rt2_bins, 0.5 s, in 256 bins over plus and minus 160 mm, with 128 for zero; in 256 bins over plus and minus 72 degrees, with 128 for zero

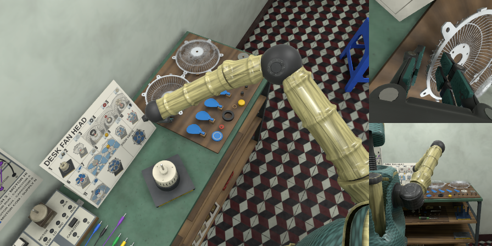R 917 -122 42, 33 -37 -87, 57 -65 50, 33. Base. Camera 247 274 1201, 43 -30 -85, -71 -70 -11

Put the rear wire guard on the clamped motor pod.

0 129 128 128 128 128 128 255 128 128 128
